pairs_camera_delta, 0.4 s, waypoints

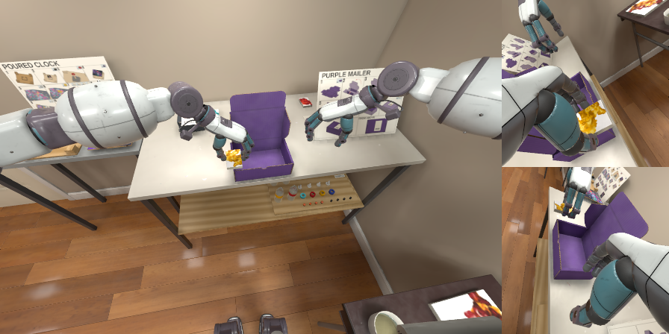R 259 -100 665, 0 62 79, -93 -28 22, 74, tips 22 11 154, 30 105 155, 6 105 154. L -61 -40 676, -1 61 80, -99 10 -9, 50, tips 21 -22 153, 29 -92 155, 6 -93 154. Base. Head -4 53. Camera 1512, 0 -61 -80

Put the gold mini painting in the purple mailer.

R: position x=+0 y=+1 z=+1 rotation rx=-0.1 ry=+0.0 rz=+0.0 thumb thumb_x=+0 thumb_y=+0 thumb_z=+0 index index_x=+0 index_y=+0 index_z=+0 middle middle_x=+0 middle_y=+0 middle_z=+0 | L: position x=+94 y=-36 z=+46 rotation rx=+0.2 ry=-9.3 rz=-13.0 grip=-15 thumb thumb_x=+1 thumb_y=-16 thumb_z=-2 index index_x=+0 index_y=+10 index_z=-2 middle middle_x=+0 middle_y=+6 middle_z=-1 | base forward=+0 left=+0 turn_left=+0.0
